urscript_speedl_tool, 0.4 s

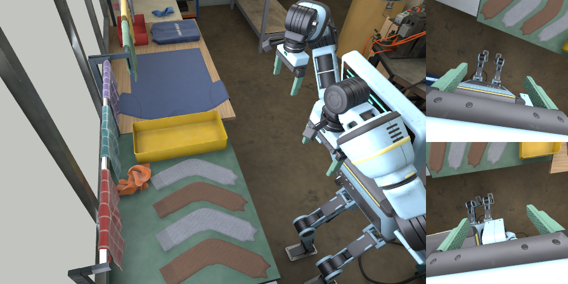R 251 573 785, 0 100 0, -33 0 95, 110. L 300 606 494, 0 100 0, -34 0 94, 110. Base. Camera 1086, 1 75 66, 100 -2 0

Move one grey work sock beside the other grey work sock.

speedl(in_tool([-0.003, 0.088, 0.034, 0.09, 0.00, 0.26]), a=5) # right
rq_move(0) # right
speedl(in_tool([0.000, 0.000, 0.000, 0.00, 0.00, 0.00]), a=5) # left
rq_move(0) # left
set_base([0.000, 0.000, 0.000])
